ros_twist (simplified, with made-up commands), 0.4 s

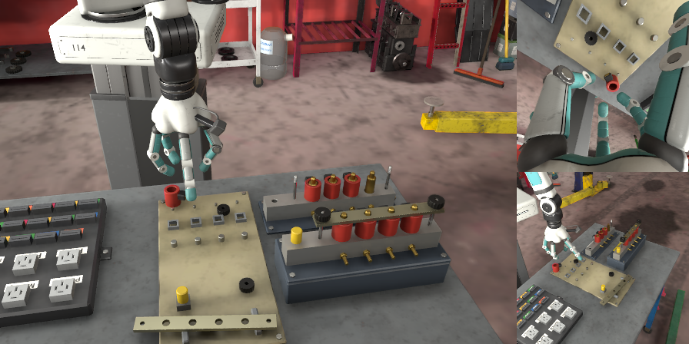R 330 187 964, 0 1 -100, -5 -100 -1, 48, tips 0 -32 146, 113 -37 129, 19 26 146, -19 26 146, -111 -36 131. Camera 1068 368 1477, -81 -5 -58, -6 100 1

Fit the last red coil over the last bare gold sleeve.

twist: {linear: {x: 0.006, y: -0.055, z: -0.074}, angular: {x: -0.01, y: 0.01, z: -0.29}}
gripper: {position: 0.049}
thumb: {thumb_x: 0.000, thumb_y: 0.000, thumb_z: 0.000}
index: {index_x: 0.000, index_y: 0.000, index_z: 0.000}
middle: {middle_x: 0.000, middle_y: 0.000, middle_z: 0.000}
ring: {ring_x: 0.000, ring_y: 0.000, ring_z: 0.000}
little: {little_x: 0.000, little_y: 0.000, little_z: 0.000}
